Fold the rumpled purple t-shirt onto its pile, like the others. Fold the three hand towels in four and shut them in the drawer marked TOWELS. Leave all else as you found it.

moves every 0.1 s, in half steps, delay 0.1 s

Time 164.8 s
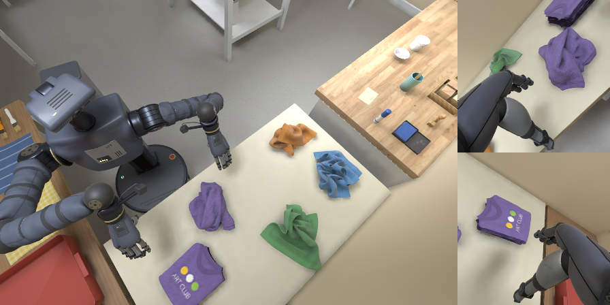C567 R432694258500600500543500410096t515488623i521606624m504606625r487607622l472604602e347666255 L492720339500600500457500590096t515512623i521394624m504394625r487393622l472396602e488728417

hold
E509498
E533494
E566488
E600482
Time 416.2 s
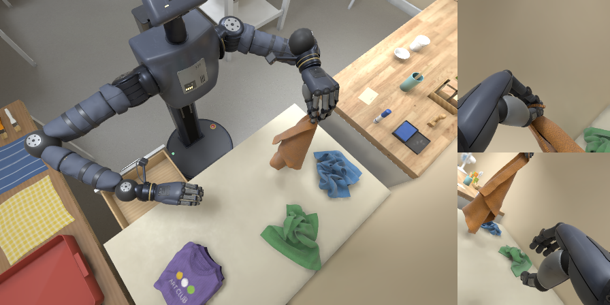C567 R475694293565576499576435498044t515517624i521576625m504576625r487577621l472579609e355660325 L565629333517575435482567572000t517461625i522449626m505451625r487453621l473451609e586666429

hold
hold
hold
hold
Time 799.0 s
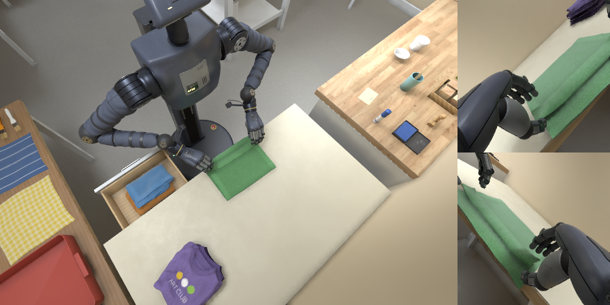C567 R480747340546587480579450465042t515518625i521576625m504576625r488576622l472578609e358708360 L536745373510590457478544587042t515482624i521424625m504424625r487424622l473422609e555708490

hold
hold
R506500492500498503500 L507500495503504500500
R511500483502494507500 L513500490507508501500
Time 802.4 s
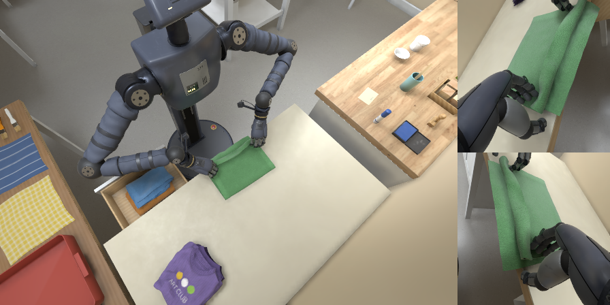C567 R479751335504600500600496491043t515518625i521576625m504576625r488576622l472578609e375695318 L538750376500600499511501599042t515481624i521424625m504424625r487424622l473422609e577694472

R481500520499500479500 L485498521486500501500
R482500519499500479500 L485498521486500501500
R482502519498500477500 L485500521485500503500
R481502520498500477500 L485500521485500503500
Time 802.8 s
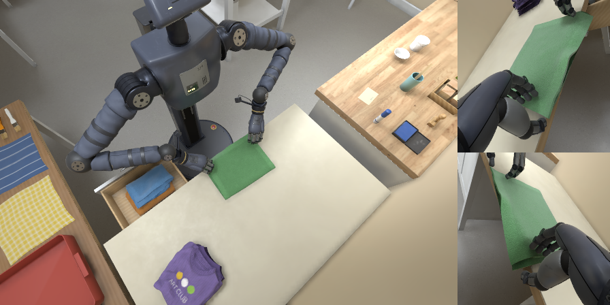C567 R476750339519598499598481491043t515518625i521576625m504576625r488576622l472578609e367690322 L535750380500599489511511599042t515481624i521424625m504424625r487424622l473422609e575692480

R481502520498500477500 L484500523482500503500
R483504520498500477500 L484502523480500502500
R485506518498500477500 L485506521483500502500
R486506517498500480500 L487504518485500503500
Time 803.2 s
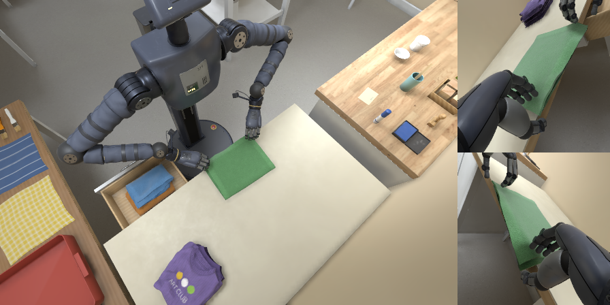C567 R473751344536593497593464492043t515518625i521576625m504576625r488576622l472578609e359688331 L532750384498597476511524596042t515481624i521424625m504424625r487424622l473422609e572689488

R487506513499500486500 L491504514486500501500
R491506508498500490500 L492504509492500501500
R495504503
L500500500
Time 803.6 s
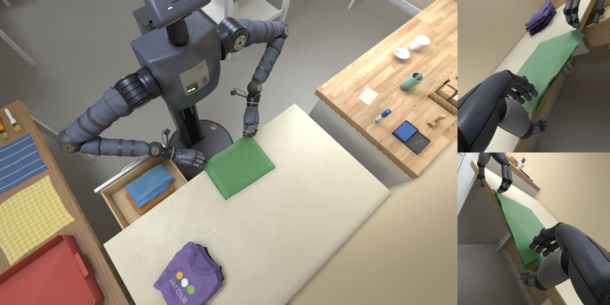C567 R470752347547588496588453492043t515518625i521576625m504576625r488576622l472578609e353691344 L529751387496594467511534594042t515481624i521424625m504424625r487424622l473422609e568688494

hold
hold
hold
R494500495501494496500 L501498498
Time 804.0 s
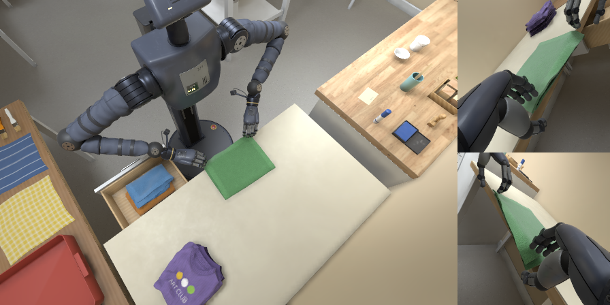C567 R470752346547588496588453492043t515518625i521576625m504576625r488576622l472578609e353691344 L529751387496594467511533594042t515481624i521424625m504424625r487424622l473422609e568688494

R486500489501486493500 L504496495503502500500
R480504481500478490500 L506494489507502498500
R481504476500474487500 L507492488510500498500
R484504476502474486500 L507492488510500500500
